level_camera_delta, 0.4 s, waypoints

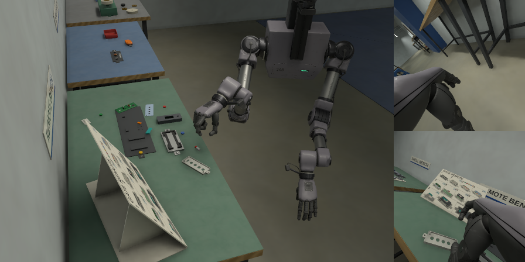R 32 768 1084, -17 88 -44, -73 -42 -54, 32, tips 15 14 110, 24 78 111, 5 43 74, -11 40 66, -27 38 59. L 460 1155 1080, 0 100 0, 9 0 100, 96, tips 15 12 123, 26 -105 124, 5 -106 125, -16 -106 122, -40 -102 103. Base. Camera 1673, 0 57 82, 100 0 0

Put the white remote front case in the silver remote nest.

R478522469527501490501t500500500i500500500m500500500r500500500l500500500 L500500500 B500500500
